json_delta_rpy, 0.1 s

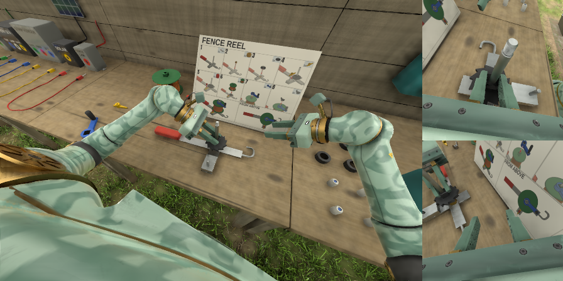R 539 -1 89, 16 80 -58, 98 -20 0, 48. L 434 162 61, 12 -79 -60, -99 -16 1, 21. Base. Camera 160 35 453, 53 28 -80, 47 -88 0

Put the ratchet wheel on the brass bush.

{"left": {"position": {"x": -0.2, "y": -0.1, "z": -4.3}, "grip": 0.00}}
